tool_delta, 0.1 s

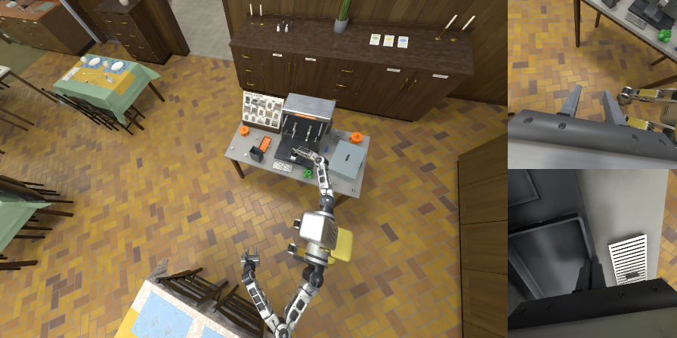R 195 1519 742, -6 100 -3, -38 -5 -92, 2. L -168 1235 -40, -2 77 64, 100 0 4, 40. Base. Camera 1571, -11 91 40, 99 12 0

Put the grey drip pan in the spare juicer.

R503499502499500500498 L500500500 B500500500
